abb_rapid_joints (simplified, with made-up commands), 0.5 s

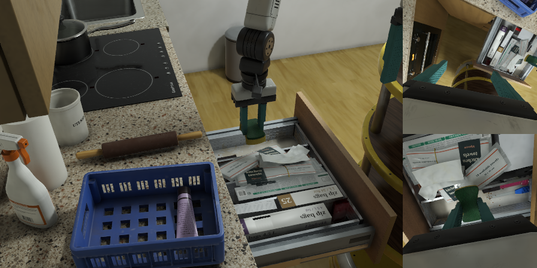R joints 32 54 17 111 -62 25 -45, 529 -283 138, 0 0 -100, 99 -14 0, 36. L joints -7 8 -5 112 -10 61 7, 499 176 516, 0 0 -100, 0 -100 0, 110. Camera 966 552 865, -25 -74 -62, -93 36 -5
T_ROB_R: MoveAbsJ [32.0,54.1,17.2,111.1,-62.5,25.3,-44.7], v10, fine, tool0;
T_ROB_R: g_MoveTo 36.0;
T_ROB_L: MoveAbsJ [-7.3,8.4,-5.4,111.6,-9.7,60.6,6.7], v10, fine, tool0;
T_ROB_L: g_MoveTo 110.0;

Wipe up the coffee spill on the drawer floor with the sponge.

T_ROB_R: MoveAbsJ [34.1,63.6,12.0,102.2,-66.8,19.5,-46.9], v200, fine, tool0;
T_ROB_R: g_MoveTo 34.3;
